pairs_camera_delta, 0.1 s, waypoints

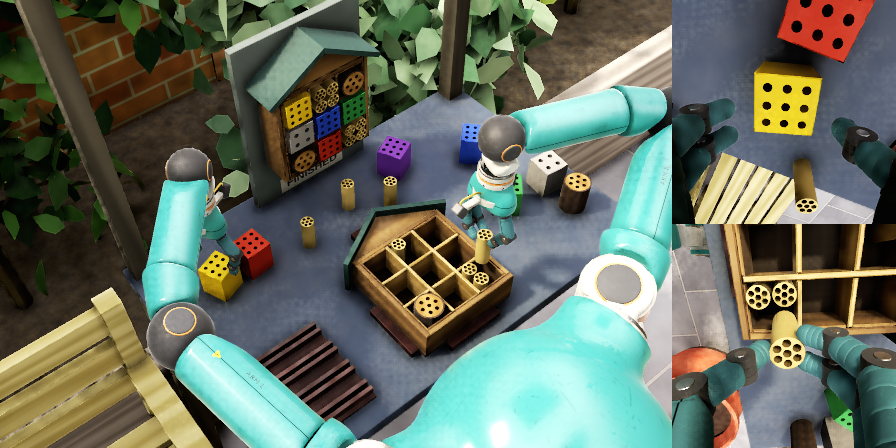R 261 19 1362, 5 63 77, -61 -60 53, 17, tips 0 -17 145, 12 17 147, -12 17 146. L -225 64 1434, 4 64 77, 87 35 -34, 72, tips 0 45 145, 12 -44 147, -12 -43 147. Base. Camera 1222, -5 -64 -76

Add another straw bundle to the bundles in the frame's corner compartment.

R: position x=+0 y=+6 z=+8 rotation rx=+0.5 ry=+0.5 rz=+0.8 grip=-14 thumb thumb_x=+0 thumb_y=+10 thumb_z=-4 index index_x=+0 index_y=-9 index_z=-3 middle middle_x=+0 middle_y=-8 middle_z=-3 | L: position x=+1 y=+0 z=+0 rotation rx=-0.2 ry=-0.4 rz=-0.6 grip=-1 thumb thumb_x=+0 thumb_y=+0 thumb_z=+0 index index_x=+0 index_y=+0 index_z=+0 middle middle_x=+0 middle_y=+0 middle_z=+0 | base forward=+0 left=+0 turn_left=+0.0
